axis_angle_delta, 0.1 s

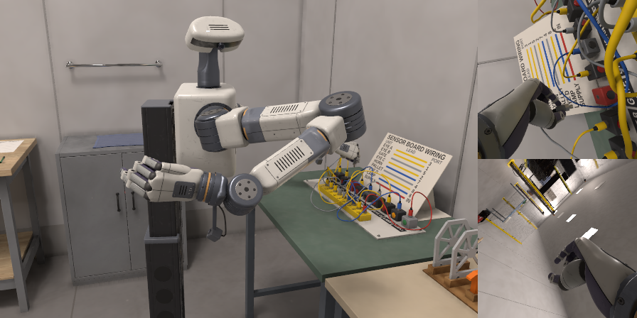R -99 -525 453, -76 60 25, -60 -79 8, 12, tips 15 28 125, 15 66 125, 6 44 74, -10 40 66, -22 39 59. L 718 476 157, 56 61 -56, -73 68 0, 2, tips 17 -35 124, 16 -59 125, 7 -45 63, -10 -43 56, -22 -42 51. Base. Camera 58 -1311 710, 6 96 -29, 100 -7 0

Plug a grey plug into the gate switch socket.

right position: 0.0 0.0 0.0; gripper: 1.2; thumb: 0.0 0.0 0.0; index: 0.0 0.0 0.0; middle: 0.0 0.0 0.0; ring: 0.0 0.0 0.0; little: 0.0 0.0 0.0
left position: 0.1 0.1 -1.1; rotation: -0.59 -0.81 -0.01 0.1; gripper: 0.0; thumb: -0.1 -0.8 -0.2; index: 0.1 0.8 -0.3; middle: 0.0 0.0 0.0; ring: 0.0 0.0 0.0; little: 0.0 0.0 0.0
base: 0.0 0.0 0.0
